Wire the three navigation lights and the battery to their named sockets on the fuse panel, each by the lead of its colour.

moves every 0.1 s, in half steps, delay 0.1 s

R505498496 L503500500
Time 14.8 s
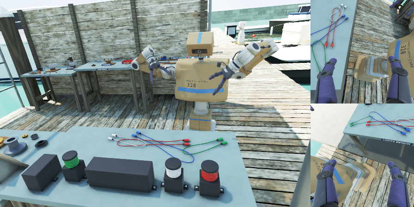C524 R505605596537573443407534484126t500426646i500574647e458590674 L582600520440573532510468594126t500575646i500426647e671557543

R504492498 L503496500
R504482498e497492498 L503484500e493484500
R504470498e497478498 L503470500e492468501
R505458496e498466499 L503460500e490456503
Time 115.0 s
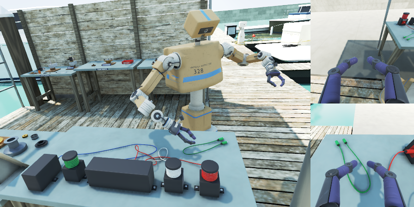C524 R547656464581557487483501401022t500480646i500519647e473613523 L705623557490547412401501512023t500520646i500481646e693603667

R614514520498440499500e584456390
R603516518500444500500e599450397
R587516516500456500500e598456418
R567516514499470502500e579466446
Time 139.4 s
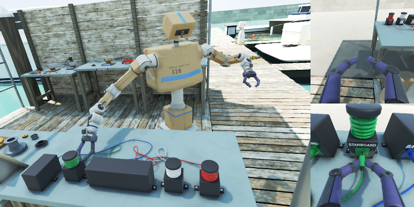C524 R391664451482556419403500522009t500487646i500512646e419612560 L667624565488547413401501514023t500520646i500481646e656603676

R497496490
R497496490
R498496489
R497496488t500521489i500469482
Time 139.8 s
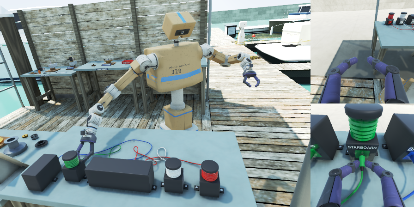C524 R391664449482556420402500522009t500487646i500512646e420611558 L667624565488547413401500514023t500520646i500481646e656603676

R496496485t500525487i500465478
R495496479t500528484i500461473
R494494478497500500500t500531482i500457469
R494494478t500534478i500454465
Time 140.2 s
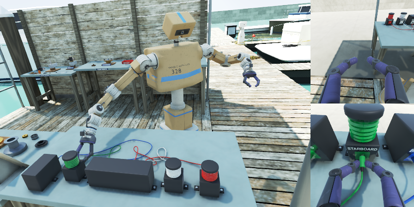C524 R390664448482556419402500522008t500487645i500512646e420611555 L667623566488547412401500514023t500520646i500481646e656603676

R496498482t500535476i500453462
Ri500453463
Rt500535477
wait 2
R497496493
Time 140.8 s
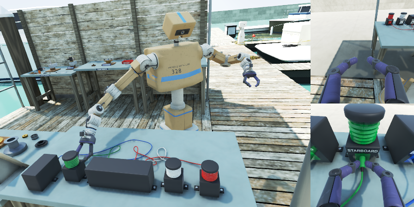C524 R390664447482556419402500522007t500488645i500512645e421611554 L667624566488547412401500514023t500520646i500481646e656603676

R500496500
R499496504
R501496506
R501496506
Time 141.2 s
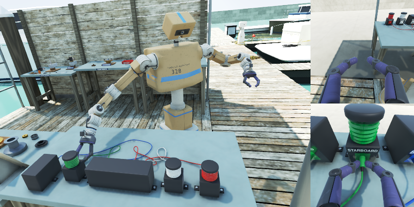C524 R390664447482556419402500522008t500488645i500512646e420611556 L666623565488547413401501514023t500520646i500481646e656603676

Rt500530482i500457470
Rt500525486i500464477
Rt500526486i500463477
Rt500522489i500469483
R500496503t500508497i500488496
R500496500t500499500i500501500
Rt500497500i500503500
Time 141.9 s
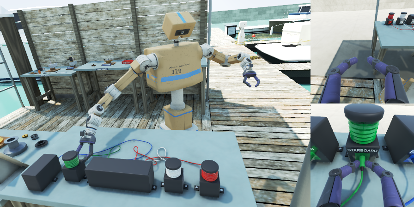C524 R390664448482556419402500522011t500486646i500513647e420611556 L667623565488547413401501514023t500520646i500481646e656603676

Rt500496499i500504499
R500490503t500483500i500517500
R501480508t500482500i500520500
R504464522t500487500i500515500
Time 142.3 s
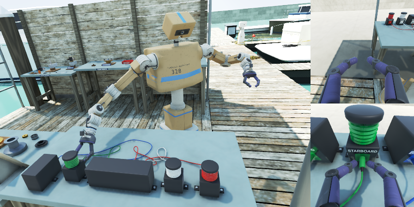C524 R391662448482556419402500522038t500471646i500527647e420611557 L667623565488547413401501514023t500520646i500481646e656603676

R509450539t500495500e478484548
R514436562504500498500i500501500
R519430580507500497500e484490577
R519426590506500499500e501510577
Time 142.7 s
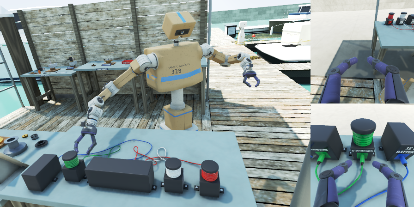C524 R393650460482558421403501522050t500466646i500533646e416608571 L666624565488547413401501514023t500520646i500481646e656603676

R518430592506500499500e511516567
R515442582506500499500e513516547
R511456567506498499500e510510534
R508472543
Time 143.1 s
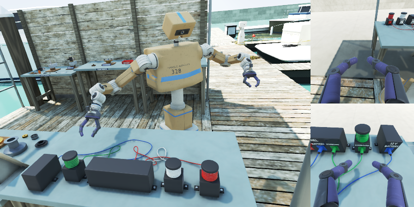C524 R397638477482561423402499522049t500466646i500533646e418611582 L667624565488547413401500514023t500520646i500481646e656603676

R504482525
R503492510501500498500
hold
hold
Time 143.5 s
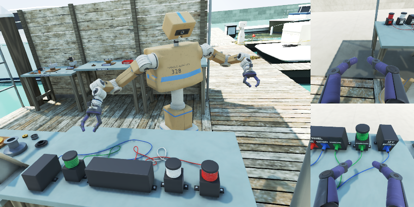C524 R397636480483562423402500522049t500466646i500533646e418610584 L667623565488547413401501514023t500520646i500481646e656603676

R499498502
hold
hold
hold
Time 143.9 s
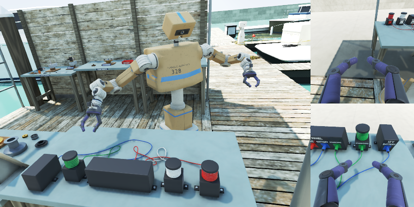C524 R397636480483562423402500522049t500466646i500533646e418610584 L667623565488547413401501514023t500520646i500481646e656603676

hold
hold
hold
hold
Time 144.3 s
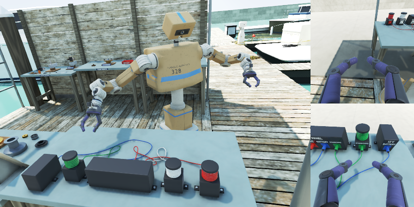C524 R397636480483562423402500522049t500466646i500533646e418610584 L667623565488547413401501514023t500520646i500481646e656603676

done
